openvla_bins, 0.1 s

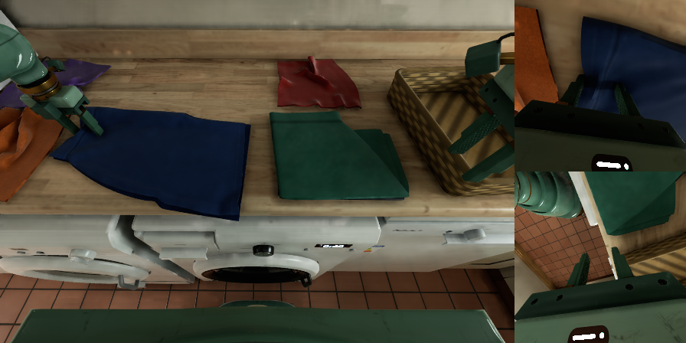R 308 -17 312, 0 56 83, 12 -82 56, 41. L -459 -111 574, 6 55 83, 100 3 -9, 56. Base. Head 0 56. Camera 1339, 0 -56 -83

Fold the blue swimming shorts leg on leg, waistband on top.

128 128 128 128 128 128 95 130 128 127 128 128 128 114 128 128 128 128 128
